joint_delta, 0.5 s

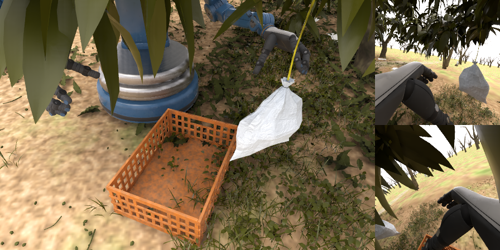R joints 24 46 -40 109 31 -28 90, 768 -128 558, 28 84 -46, 96 -29 5, 136, tips 21 -15 175, 30 148 177, 6 149 178, -18 150 173, -40 147 146. L joints -24 19 27 118 38 -25 37, 601 526 494, 76 -34 -56, -60 -70 -39, 136, tips 21 15 175, 30 -148 177, 6 -149 178, -18 -150 173, -40 -147 146. Torso joints 27. Camera 1438 126 956, -76 6 -64, 9 100 -1

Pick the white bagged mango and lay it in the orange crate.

R500500500499500501499500 L634693371341651454477500t500500500
